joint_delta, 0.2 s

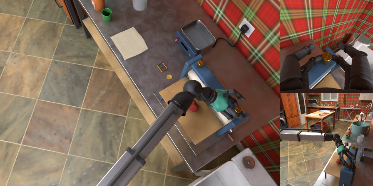R joints 72 169 209 -62 -64 156, 159 -976 280, -62 -65 -43, -77 62 18, 58, tips 18 -37 147, 18 37 147, -18 19 144, -18 -20 144. Torso joints 955. Camera 127 -460 1279, 29 -18 -94, -53 -85 0

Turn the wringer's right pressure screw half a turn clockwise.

R489526525475363568501i500500500m500486495r500515495
